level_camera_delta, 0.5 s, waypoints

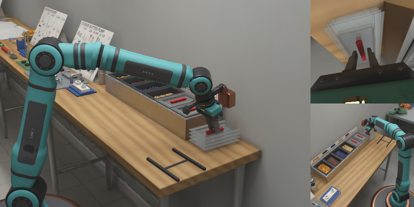R 227 717 1482, 30 94 17, -50 0 87, 30. Camera 782, 0 38 92, 100 1 0

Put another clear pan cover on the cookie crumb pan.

R501491500500500500477
